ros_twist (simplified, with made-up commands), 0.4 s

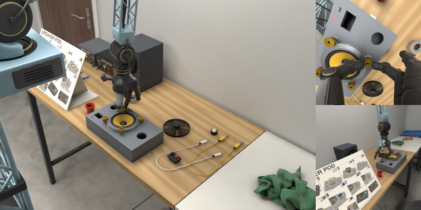R 502 95 100, -1 1 -100, 82 57 0, 16, tips 0 -22 159, 30 95 176, 0 18 160, -30 95 176. Base. Camera -168 -977 996, 51 64 -58, 78 -62 0

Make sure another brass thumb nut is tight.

twist: {linear: {x: 0.001, y: -0.001, z: 0.001}, angular: {x: 0.02, y: 0.01, z: -0.86}}
gripper: {position: 0.001}
thumb: {thumb_x: 0.000, thumb_y: 0.000, thumb_z: 0.000}
index: {index_x: 0.000, index_y: 0.000, index_z: 0.000}
middle: {middle_x: 0.000, middle_y: 0.000, middle_z: 0.000}
ring: {ring_x: 0.000, ring_y: 0.000, ring_z: 0.000}
cmd_vel: {linear: {x: 0.000, y: 0.000}, angular: {z: 0.000}}
